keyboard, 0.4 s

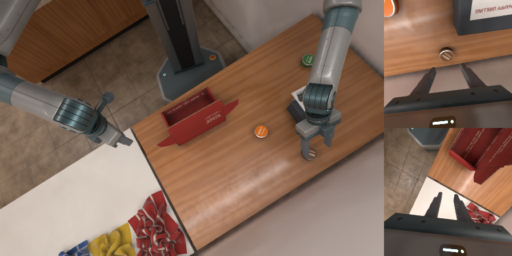R -359 700 167, 0 100 0, 80 0 -60, 38. L 330 829 132, 24 86 -44, 88 0 47, 80. Base. Camera 922, -15 95 27, 99 16 0

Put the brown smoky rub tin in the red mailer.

L> a1 f51 w1
